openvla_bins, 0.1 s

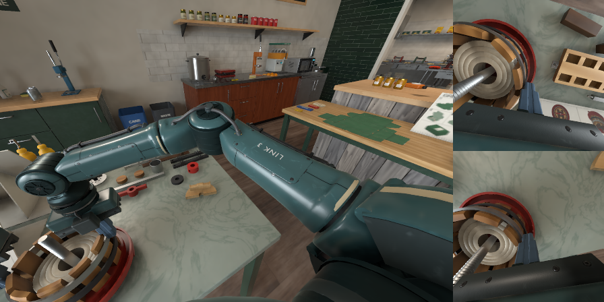R -302 209 392, 5 81 59, 86 -33 39, 0. L -460 266 311, 0 83 56, -85 29 -43, 0. Base. Camera 529, 0 -82 -57

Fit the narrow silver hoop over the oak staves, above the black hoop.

127 128 128 128 128 128 0 128 128 128 128 128 128 0 128 128 128
